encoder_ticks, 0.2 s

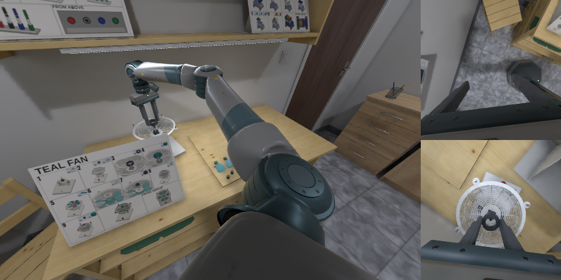R joints 100 42 -99 61 -83 91 -163, 739 -436 186, 0 -1 -100, -1 100 -1, 51. L joints 14 116 5 111 121 -98 21, 378 532 386, 0 0 -100, 0 -100 0, 128. Torso joints 672. Base. Head -56 40. Camera 103 -70 607, 43 -63 -64, -83 -56 0
3180,2532,917,2737,1104,3081,196,51,2209,3368,2103,3306,3425,929,2285,128,672,0,0,2048,1415,2503

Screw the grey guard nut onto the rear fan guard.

3175,2534,918,2737,1107,3079,194,41,2209,3368,2103,3306,3425,929,2285,128,672,0,0,2048,1415,2503
